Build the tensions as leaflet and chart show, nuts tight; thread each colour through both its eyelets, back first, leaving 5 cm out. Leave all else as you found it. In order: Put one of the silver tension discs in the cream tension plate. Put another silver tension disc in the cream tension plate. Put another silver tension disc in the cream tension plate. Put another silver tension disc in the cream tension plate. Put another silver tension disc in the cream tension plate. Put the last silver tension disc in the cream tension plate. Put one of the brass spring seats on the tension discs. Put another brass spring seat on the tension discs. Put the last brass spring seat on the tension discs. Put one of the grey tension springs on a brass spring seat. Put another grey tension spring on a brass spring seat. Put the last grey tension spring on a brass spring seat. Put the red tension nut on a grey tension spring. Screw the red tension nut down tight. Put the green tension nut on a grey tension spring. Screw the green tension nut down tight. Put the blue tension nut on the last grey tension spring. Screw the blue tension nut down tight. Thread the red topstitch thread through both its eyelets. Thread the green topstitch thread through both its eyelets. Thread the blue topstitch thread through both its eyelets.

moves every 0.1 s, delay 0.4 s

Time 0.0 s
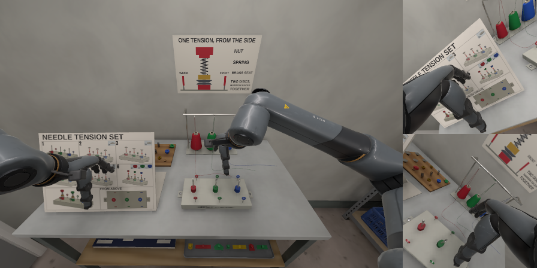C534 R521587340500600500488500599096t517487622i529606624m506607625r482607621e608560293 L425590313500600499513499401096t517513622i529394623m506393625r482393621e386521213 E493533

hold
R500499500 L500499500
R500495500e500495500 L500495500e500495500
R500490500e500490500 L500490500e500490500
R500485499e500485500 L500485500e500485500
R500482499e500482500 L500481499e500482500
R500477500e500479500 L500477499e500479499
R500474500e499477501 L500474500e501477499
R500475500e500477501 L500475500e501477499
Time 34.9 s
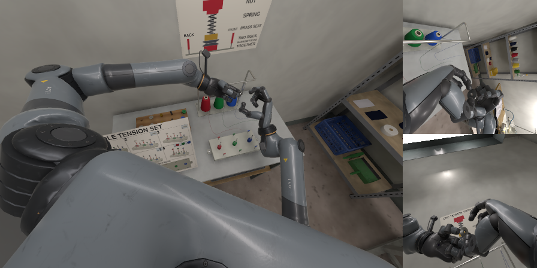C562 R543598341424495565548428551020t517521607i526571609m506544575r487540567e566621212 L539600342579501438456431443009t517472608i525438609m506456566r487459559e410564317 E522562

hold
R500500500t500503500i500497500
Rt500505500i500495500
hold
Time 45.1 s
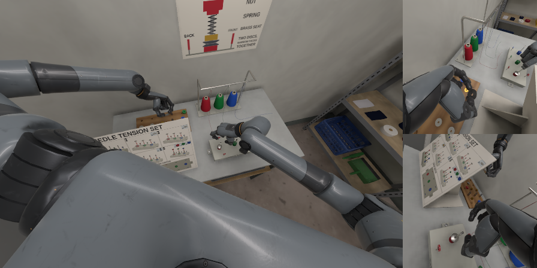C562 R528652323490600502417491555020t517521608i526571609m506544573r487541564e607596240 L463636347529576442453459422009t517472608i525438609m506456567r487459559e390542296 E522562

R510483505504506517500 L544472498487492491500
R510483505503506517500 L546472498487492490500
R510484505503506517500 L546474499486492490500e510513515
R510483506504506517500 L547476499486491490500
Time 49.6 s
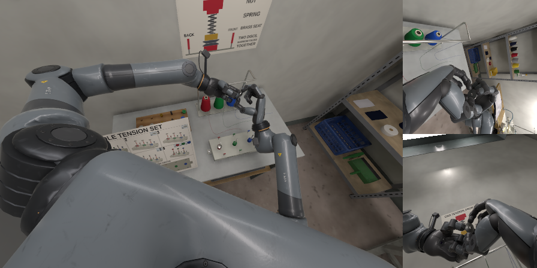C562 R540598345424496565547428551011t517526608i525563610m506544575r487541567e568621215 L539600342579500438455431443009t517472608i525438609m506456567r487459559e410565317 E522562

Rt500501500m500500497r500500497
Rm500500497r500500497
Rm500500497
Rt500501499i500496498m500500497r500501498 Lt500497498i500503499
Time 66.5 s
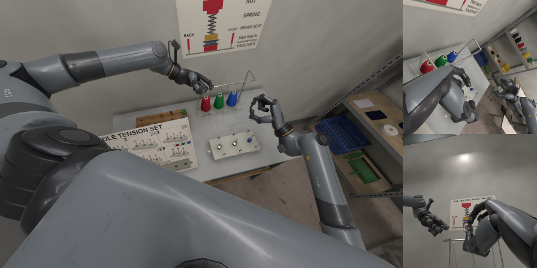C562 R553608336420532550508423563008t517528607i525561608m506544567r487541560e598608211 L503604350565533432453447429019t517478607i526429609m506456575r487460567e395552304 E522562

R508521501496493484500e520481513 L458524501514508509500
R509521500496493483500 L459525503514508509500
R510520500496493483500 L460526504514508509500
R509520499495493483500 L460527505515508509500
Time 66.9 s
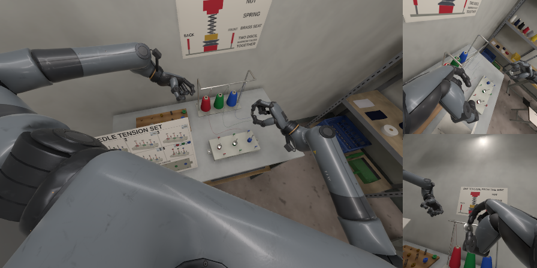C562 R557618336425554539482428567008t517528607i525561608m506544567r487541560e606602217 L483613349552555435450457424019t517478607i526429609m506456575r487460567e391544297 E522562

R509519499495493483500 L460527506515508509500
R509519499496492483500 L460526508514507508500
R509519499496492483500 L460526509514507508500
R509519499496493483500 L460527509515507508500
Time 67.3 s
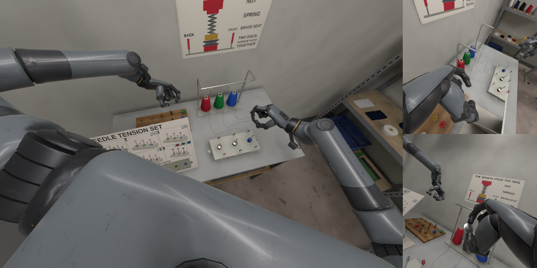C562 R561628336438573527458439567008t517528607i525561608m506544567r487541560e613594223 L464625350536574444446467422019t517478607i526429609m506456575r487460567e389539293 E522562

R509518498496493483500 L461527510516507508500
R508519498496493483500 L463527509516507507500
R507519498496493483500 L466528508516507506500
R506520498496493483500 L470532507516507506500e498511499
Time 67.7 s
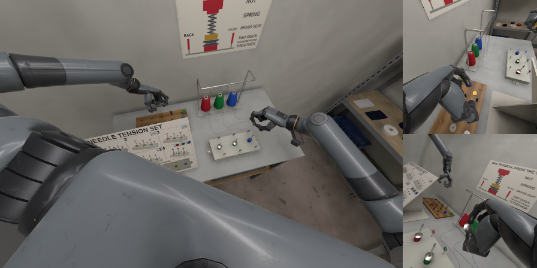C562 R566637335456588516437457565008t517528607i525561608m506544567r487541560e616589229 L446637354520589458441477423019t517478607i526429609m506456575r487460567e389538291 E522562

R504521499496493484500 L476536505516507505500
R502522500496493485500 L484538503515506504500
R501521500497494486500 L491539500513505504500
R500519500498496491500 L496533500508503503500
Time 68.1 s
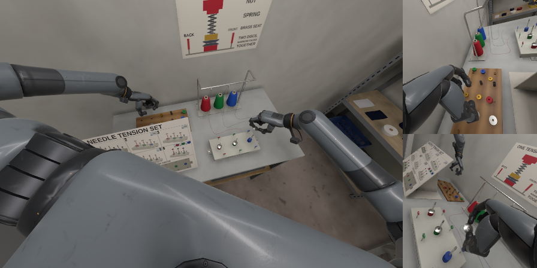C562 R570646334478597507422479559008t517528607i525561608m506544567r487541560e617585235 L430649359507598479434489425019t517478607i526429609m506456575r487460567e387542290 E522562

R499516499 L499523499
R500509499 L501512500
R501503499
hold
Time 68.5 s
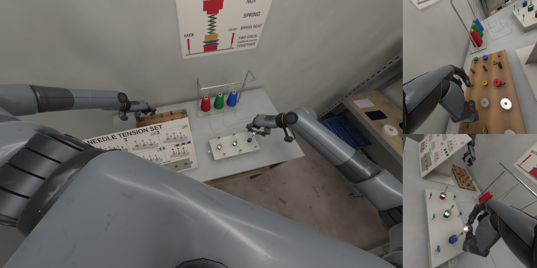C562 R571656334499600500415499552008t517528607i525561608m506544567r487541560e615586241 L424666360500600499428499430019t517478607i526429609m506456575r487460567e387554289 E522562

hold
hold
hold
R500499501
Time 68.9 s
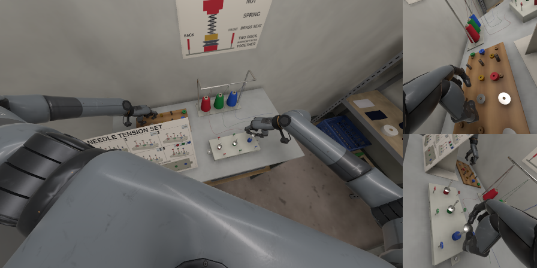C562 R571659333500600500414500552008t517528607i525561608m506544567r487541560e614587241 L424671361500600500428500431019t517478607i526429609m506456575r487460567e387557289 E522562

hold
hold
R499500500
hold
hold
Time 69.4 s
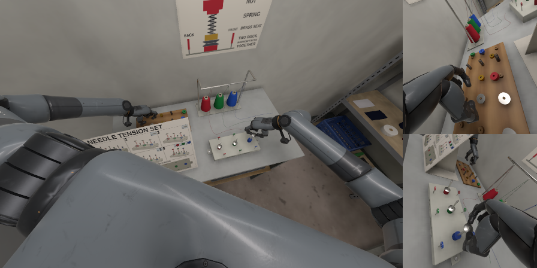C562 R571659334500600500414500552008t517528607i525561608m506544567r487541560e614587241 L424671361500600500428500431019t517478607i526429609m506456575r487460567e387556289 E522562

R501501500i500499500m500500501 L500509499
R501502501r500500501 L501517498
R500504501 L501520499
R500506500 L500518500500499501500
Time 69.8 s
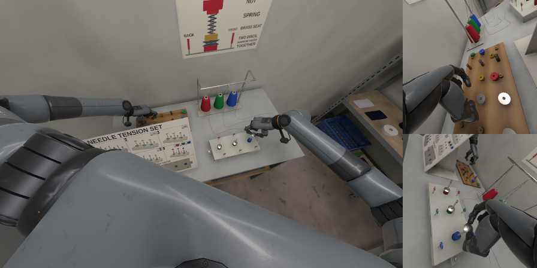C562 R571659334500600500414500552008t517528607i525561608m506544567r487541560e614587242 L424671361500600500428500431019t517478607i526429609m506456575r487460567e387556289 E522562

R500506500 L500515500
R501504500m500500501 L500511499500500500500t500498500i500503500
R500504500 L500506499t500495500i500505500
R500504499
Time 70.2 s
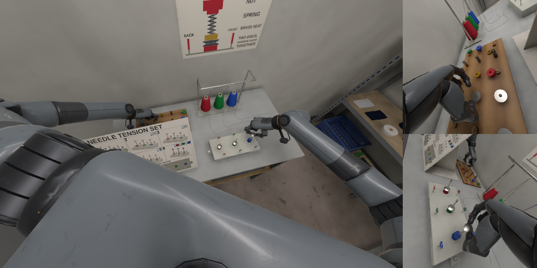C562 R571661334500600500414500552008t517528607i525561609m506544568r487541561e614587242 L424679360499600500428499430019t517478607i526429609m506456575r487460567e388563289 E522562

Li500505500
Li500505500
Lt500499500i500505500
Lt500498500i500505500
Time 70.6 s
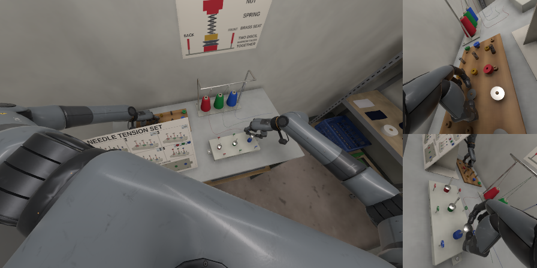C562 R571663334500600500414500552008t517528607i525561609m506544569r487541561e613588242 L424682360500600499428499430014t517475607i526433609m506456575r487460567e389567289 E522562

Lt500497500i500502500
Lt500500499
L500499500t500498499i500503498m500500499r500500499
Lt501497499i500504498m500500497r500500497
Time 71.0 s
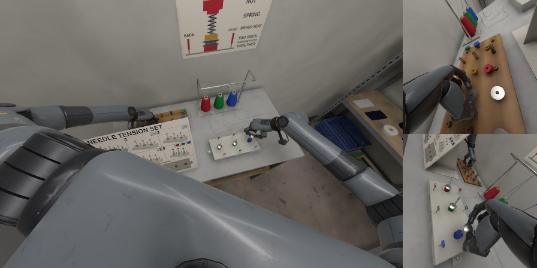C562 R571663334500600500414500552008t517528607i525561609m506544569r487541561e613588242 L424682360499600500428499430010t518473608i525438609m506456575r487460567e389567289 E522562

L500499500i500505498
Lt501496498m500500497r500500497
Lm500500497r500500497
Lm500500497r500500497
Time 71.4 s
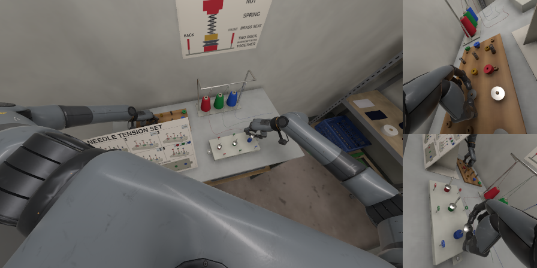C562 R571663334500600500414500552008t517528607i525561609m506544569r487541561e613588242 L424681360499600500428499430009t517473608i525438609m506456574r487460566e389566289 E522562

hold
Lm500500497r500499498
R500501500 L500499500
R500509500e499500502 L500492500
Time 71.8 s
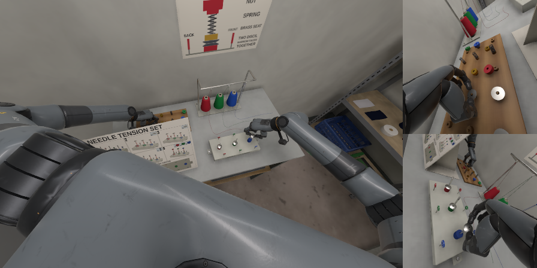C562 R571663334500600500414500552008t517528607i525561609m506544569r487541561e613588242 L424681360499600500428499430009t517472608i525438610m506456570r487460562e389566289 E522562

R499517500 L500485500
R500519500 L502479499498501500500
R500518500 L508476498495503499500
R500516499 L522474497492504499500
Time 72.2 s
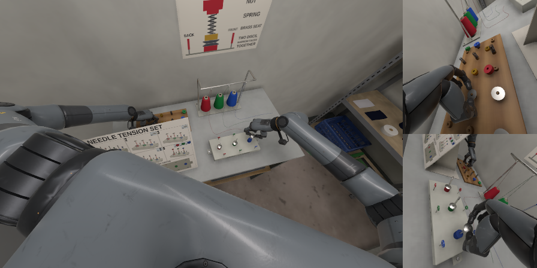C562 R571664334500600500414500552008t517528607i525561609m506544569r487541561e613588242 L424680360499600500428499430009t517472608i525438610m506456567r487459560e389565289 E522562

R500511499 L537476495489504499500
R500506500i500499500 L546479496490503500500
R500500500t500499500i500501500 L549484498491501500500
R500490500t500498500i500502500 L551485501493499500500e509505515
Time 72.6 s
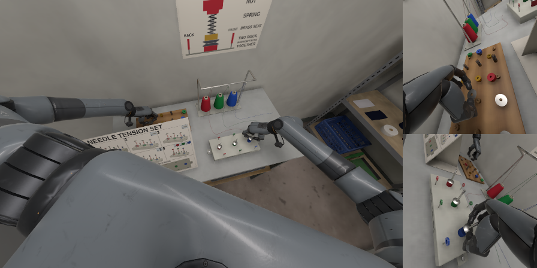C562 R571672334500600500414500552008t517528607i525561609m506544569r487541561e610591244 L428670359500600493426495433009t517472608i525438610m506456567r487459560e388557291 E522562

R500479500t500497501i500503500 L552486502494497500500
R500472500t500497500i500503500 L551485501496496501500
R501468500t500494501i501507500m500500501r500500501 L551484500497495501500
R501465499t500496500i501507500m500500503r500499503 L551483498499495501500
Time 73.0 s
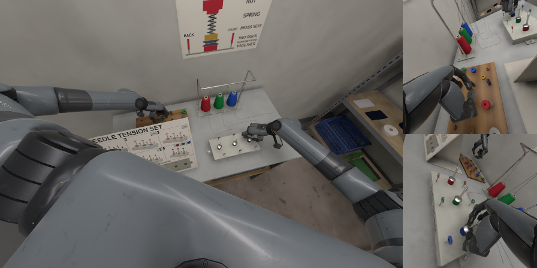C562 R571672334500600500414500552009t517527607i525562609m506544569r487541561e610591244 L449662358500598479425486436009t517472608i525438610m506456567r487459560e391556297 E522562

R504465498t500498500m500500504r500499504 L550482496500494501500
R516466494m500500504r500499504 L549482492501494501500
R529468490m500500503r500500503 L548483487502494501500
R537470488m500500502r500500502 L547484481503493500500
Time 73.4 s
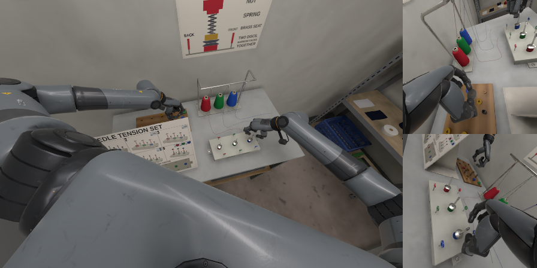C562 R571658334500600500414500552018t517521608i526568609m506544570r487541562e615586241 L471656358499597475429482432009t517472608i525438610m506456567r487459560e395562302 E522562

R540471487e514478483 L546486476504493500500
R539471486e513476483 L544489472505494501500
R536471487 L542492469506495501500
R529477490 L539496466506495501500
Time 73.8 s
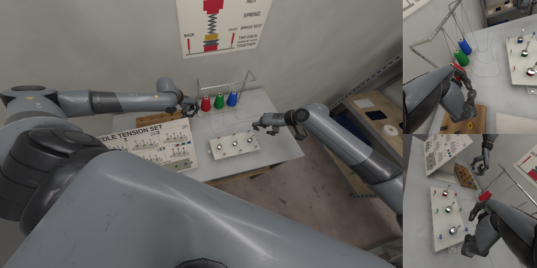C562 R582644330500600500414500552019t517522607i526571609m506544574r487540566e621578235 L492648353500597477436482425009t517472608i525438610m506456567r487459560e400571304 E522562

R520484492 L537500463506495501500
R510492496 L534507461508496500500e527533496
R503497499 L530514462509497500500
L522521470508498500500
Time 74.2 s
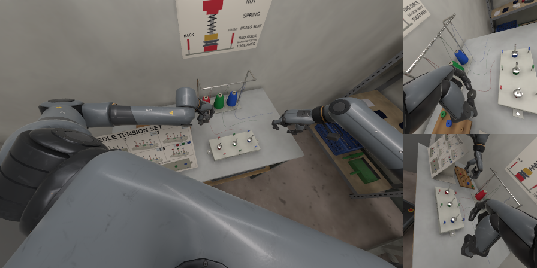C562 R597632325500600500414500551019t517522607i526571609m506544575r487540566e626569228 L511645340500599485443488419008t517472608i525438610m506456567r487459560e409585305 E522562

R500500500 L513526480506498500500
L505524491504499500500
L501518497
L499510500
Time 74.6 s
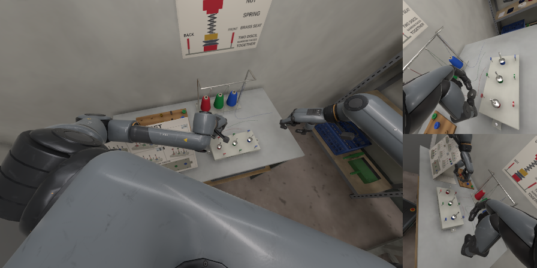C562 R600630324500600500414500551019t517522607i526571609m506544575r487540566e626568227 L524650325500600497448497415008t517472608i525438610m506456567r487459560e420598302 E522562

hold
hold
hold
hold
